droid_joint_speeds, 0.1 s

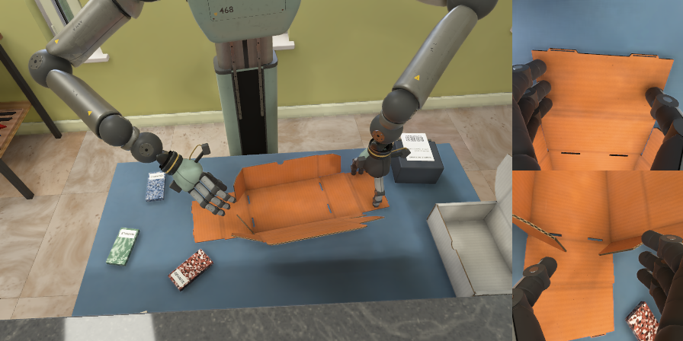R joints 23 62 -48 115 -39 -3 102, 463 -140 101, 29 70 -65, 90 4 44, 88, tips 0 -54 145, 23 53 147, 0 52 147, -23 52 147. L joints 86 49 -121 104 -58 -10 -36, 448 284 19, -1 1 -100, 100 1 -1, 102, tips 0 62 145, 23 -60 146, 0 -58 147, -23 -59 147. Torso joints 803. Base. Camera 1023 -93 858, -64 5 -77, 15 99 -6

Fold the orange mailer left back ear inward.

[1.01, -0.70, -0.38, 0.23, -1.47, -0.88, -0.18, 0.34, 0.000, 0.000, 0.000, 0.000, -0.011, 0.000, 0.000, 0.000, 0.000, 0.000, 0.000, 0.000, 0.10, 0.05, 0.04, 0.13, -0.12, 0.02, 0.08, 0.24, 0.000, 0.000, 0.000, 0.000, 0.000, 0.000, 0.000, 0.000, 0.000, 0.000, 0.000, 0.000, 0.002, 0.000, 0.000, 0.00]
